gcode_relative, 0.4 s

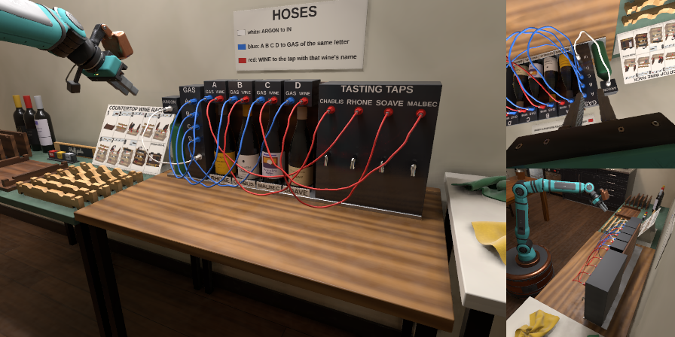R 797 313 356, 77 -3 -64, 4 100 0, 25. Camera 99 -403 427, 86 41 -32, 42 -91 -3

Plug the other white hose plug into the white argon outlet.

G91 G1 X-51.0 Y-32.4 Z21.6
